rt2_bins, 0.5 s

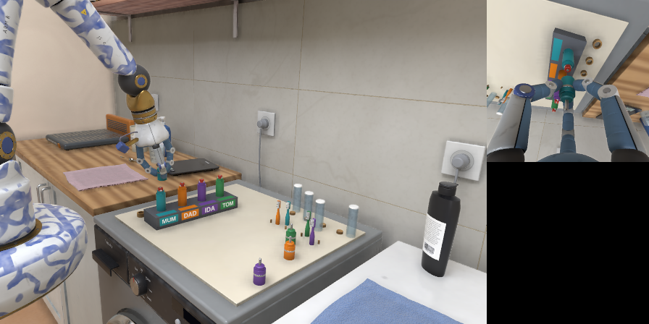R 461 83 153, 28 3 -96, 30 95 12, 18, tips 0 -18 145, 14 9 145, -15 9 145. Base. Camera -28 -754 441, 66 70 -26, 73 -68 3

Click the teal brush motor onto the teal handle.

0 125 127 119 128 128 128 214 128 128 128 128 128 128 128 128 128 128 128 128
